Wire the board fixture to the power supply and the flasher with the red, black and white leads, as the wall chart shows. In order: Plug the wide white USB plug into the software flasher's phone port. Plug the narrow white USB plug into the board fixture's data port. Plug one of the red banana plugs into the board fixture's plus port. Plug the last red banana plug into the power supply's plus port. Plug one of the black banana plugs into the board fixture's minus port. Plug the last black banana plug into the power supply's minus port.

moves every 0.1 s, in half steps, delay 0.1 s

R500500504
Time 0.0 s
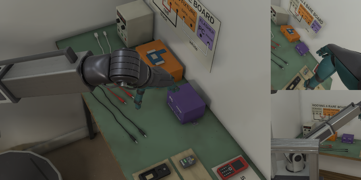C549 R512696415501600500575500567093t515490622i521603619m504605623r487605619l472601598e473658403

R500496502
R502484502e502484500
R502470504e502472500
R500460504e500462500
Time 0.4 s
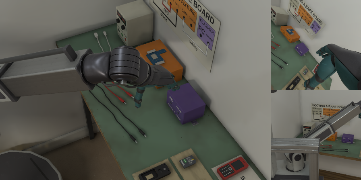C549 R512692415501600500575500567093t515490622i521603619m504605623r487605619l472601598e473654402

R500456502e500456500
R500456502e500456500
R500458504e500458500
R502456504e500456500
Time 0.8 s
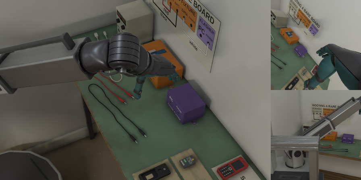C549 R512684415501600500575500567093t515490622i521603619m504605623r487605619l472601598e473647402

R502462504e500460502
R500462504e500462500
R500456502e500456500
R500456502e500456500
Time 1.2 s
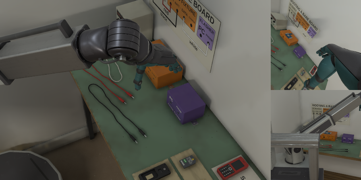C549 R512674415501600500575500567093t515490622i521603619m504605623r487605619l472601598e473638403

R500458504e500458500
R502464504e502464502
R502476504e502476502
hold
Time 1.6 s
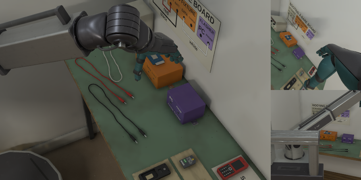C549 R512666415501600500575500567093t515490622i521603619m504605623r487605619l472602598e473627403

hold
hold
hold
hold
hold
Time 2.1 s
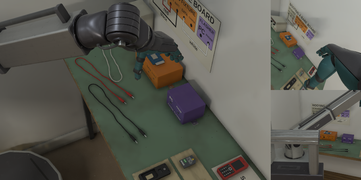C549 R512665415501600500575500567093t515490622i521603619m504605623r487605619l472602598e473627403

Ri499500500m500494501r500499500
Ri497500500m500474499r500482503l500494503
Ri495500500m501447484r501452496l501474507
Rm502442468r502437475l507445495
Ri497500500m502459466r503447462l509441475
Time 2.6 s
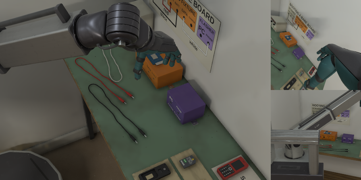C549 R512665415501600500575500567074t515490622i517603619m505555610r488560616l474575605e473627403

Rr503471463l508458467
Rr501491483l504484477
Rm500498497r501498494l503496489
R500502506t500502500i500499501r500499495l502499495
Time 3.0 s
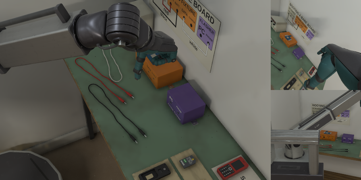C549 R512665415501600500575500567065t515490622i516603619m506537588r491532583l481533574e473627403

R496514530500502502500t500505500i500496501l501499497
R490530557500506504500t500509500i500493502
R486542579502508504500t500510500i500491503
R483548588502508504500t500510499i500492502
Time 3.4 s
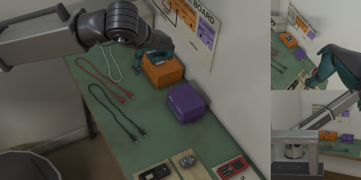C549 R511670423499600500577501564056t515497622i516598620m506536587r491531579l482532571e472630408

R481550592502508504500t500511493i499492499
R479550592502510506500t500511487i499491492
R477550594502510506500t500509487i500490487
R475550592502508504500t501509490i502490485
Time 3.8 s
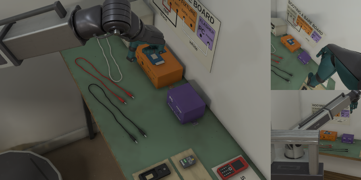C549 R506682443495600503581503559035t515511613i515586618m506536587r491531579l482532571e467640425

R473550590502508504500t501509494i502490490
R471548590502510504500t502510496i502490496
R471548590502510504500t501508498
R469550589504508504500t501507498i501494498m500499498r500500498l501500499
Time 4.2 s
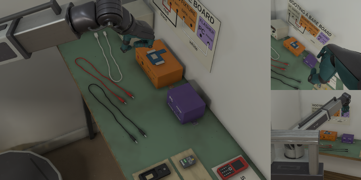C549 R500693463492600505585504553018t517522605i517574606m506536587r491531579l482532571e460650443

R469550589504508504500t500499500i500499500m500500499r500500499l501500500
R469548589502510504500t500501500i500497500m500501500
R466548587502510504500t500502499i500495499m501500500r500500499
R466548587504508504500t501513495i502485493m500499497r500499496l501499497
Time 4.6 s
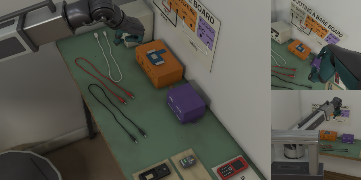C549 R493704483490599507588506546014t517525604i518570605m506536586r491531578l482532570e452660460

R467548589504508504500t500501500i500499500m500500501r500500499l500500501
R467548589504508502500
R467546589504508502500m500501502r500500501
R469546589504508504500
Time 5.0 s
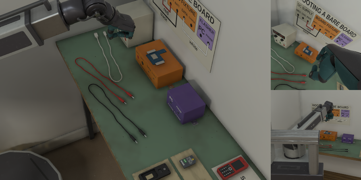C549 R485715502488599511591506541008t517528604i518566605m506536587r491531578l482532570e444670475

R468548587502506504500
R471548588502506502500
R473546590504506502500
R473546590506506502500
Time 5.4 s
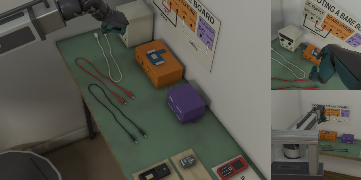C549 R478725522487598513593507536011t517527604i518568605m506536587r491531578l482532570e438678491

R475546590504506502500
R477546590504504502500
R479548590504504502500
R479548590504504502500
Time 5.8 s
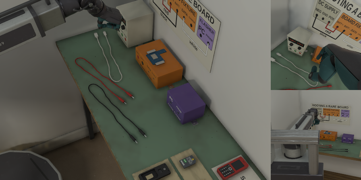C549 R473736543486598517594508533011t517527604i518568605m506536587r491531578l482532570e433687507

R479550590
R477550588504502500500
R474554584506502502500
R470556582
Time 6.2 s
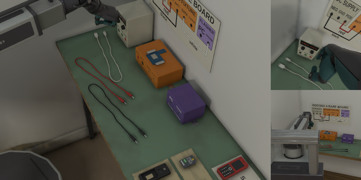C549 R467747563486597519595508531011t517527604i518568605m506537587r491531578l482532570e430696524

R470560578504500500500
R467564573504500500500
R467572565504500502500
R468574557504500502500
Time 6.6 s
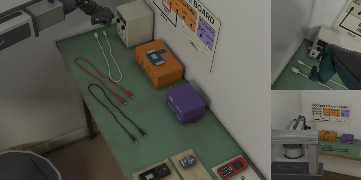C549 R460761580485596522595507531011t517527604i518568605m506537587r491531578l482532570e425708538

R479562538
R487548519502500500500
R494532506
R500520500
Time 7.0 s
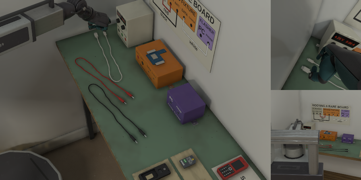C549 R455774588485596523595507531011t517527604i518568605m506537587r491531578l482532570e421720546

R502510500
R502506500
hold
hold
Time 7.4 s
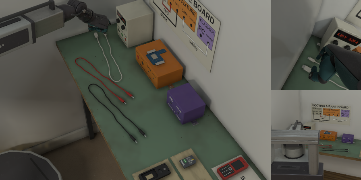C549 R455776588485596524595507531011t517527604i518568605m506537587r491531578l482532570e421723546

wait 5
R496514500504506502500
R488528501506510502500
R486538503506510502500
R488544505506508502500
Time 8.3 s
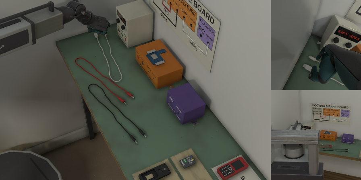C549 R454779588485595527596507528011t517527604i518568605m506537587r491531578l482532570e419726546

R492538505504506502500
R496526502
R500518500
R502512500
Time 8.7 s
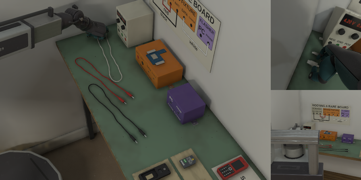C549 R452787590486594530597507523011t517527604i518568605m506537587r491531578l482532570e417733546

R502508500
R502508500
R500510500i499502502
R500512500
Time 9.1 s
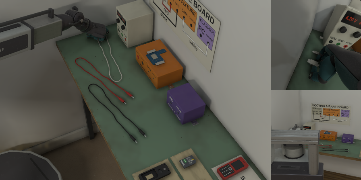C549 R452788590486594530597507524010t517527604i518567604m506536587r491531578l482532570e417734546

hold
Ri499503503
hold
Ri498504504
hold
R500508500i498505504
R500504500t500502500i499502503
Rt500505500i500497501
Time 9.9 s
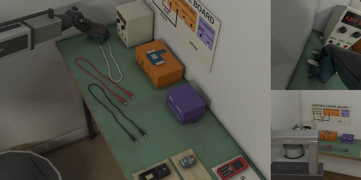C549 R452788590487594530597506524010t517527604i518567604m506536587r491531578l482532570e417734546

hold
Rt500504500i500496500
Rt500503500i500496500
Ri500496500
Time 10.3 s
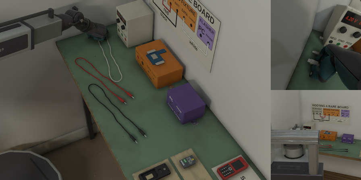C549 R452788590486594530597507524004t517531604i518564604m506536587r491531578l482532570e417734546

Rt500502500i500496500
Rt500499499i500500501
Rt500501498i500498499m500499498r500499497l501500499
Rt501504497i501496498m500498496r500499496l502499496
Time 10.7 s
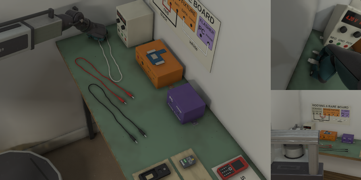C549 R452788590486594530597507523001t517532604i519561604m506536587r491531578l482532570e417734546

Rt501505497m500498496
Rt501506498i501494498m500498496r500499496l502499496
Rm500498496r500499496l502499496
Rm500499496r500499496l501499496
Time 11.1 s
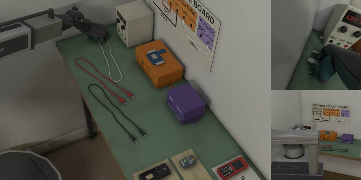C549 R452789590486594530597507523000t518534603i519560603m507534582r491530574l483531565e417734546

Rm500499496r500499496l501499496
Rm500499496r500499496
R502502500t500505497m500499496r500499496l501500498
R502498500m500499496r500499496l500501498
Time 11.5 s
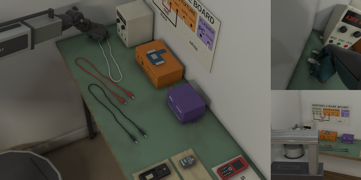C549 R452788590486594530597507524000t518534604i519560604m507533577r492529570l484529561e417734546

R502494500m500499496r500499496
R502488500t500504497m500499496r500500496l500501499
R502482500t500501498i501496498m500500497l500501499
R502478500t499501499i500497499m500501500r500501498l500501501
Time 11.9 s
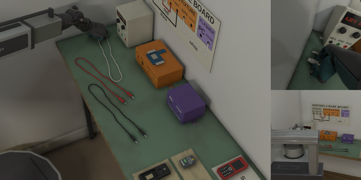C549 R452787590486594530597507524000t518534604i519560604m507532572r492528567l483530558e417732546

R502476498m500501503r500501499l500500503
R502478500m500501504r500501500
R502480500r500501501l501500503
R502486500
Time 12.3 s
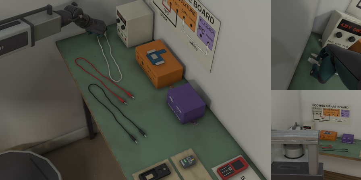C549 R452782590486594530597507523000t518534604i519560604m507533574r492529567l483531559e417729546

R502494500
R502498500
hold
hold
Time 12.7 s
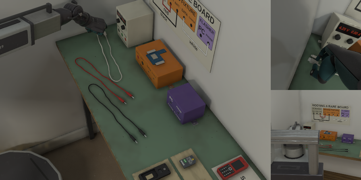C549 R452780590486594530597507524000t518534604i519560604m507533575r492530568l483531560e417727546

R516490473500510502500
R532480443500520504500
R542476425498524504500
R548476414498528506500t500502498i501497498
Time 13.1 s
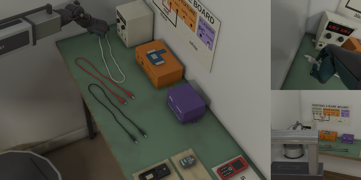C549 R456777581487594531599509514000t518534604i519560604m507533575r492530568l483531560e418725542

R551480410498528506500i501496498m500500499r500500498
R553486408498528504500t500503498i501495498m500500498r500500496l501500499
R553490406498528504500t500504497i501495497m500500497l501500498
R551490406500526506500t500505497i501494497m500500497r500500496
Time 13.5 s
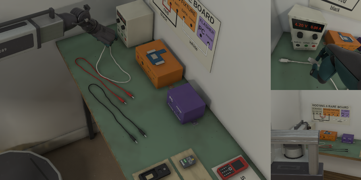C549 R467773561490594534599513493000t518534605i519559604m507533574r492530567l483531559e424720529

R551492408500526506500m500500497r499500496l500500499
R551494408498526504500l500500499
R551496406498524504500t499505496
R553498406500524504500
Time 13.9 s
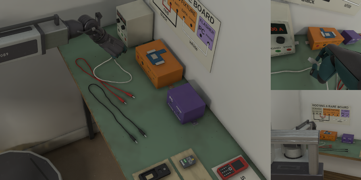C549 R478771540493593536595517474000t518534605i519559603m507533571r492529564l483531557e432718515

R553500408500524504500
R551500408500524504500
R551500408500524504500
R551502406500524504500
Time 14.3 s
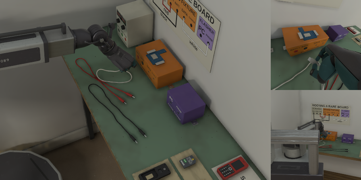C549 R490771517497592539587522455000t518534605i519559604m507533571r492529564l483531557e443717497

R553502408500524504500
R553502410500522502500
R553504408500524502500
R551506408502524504500
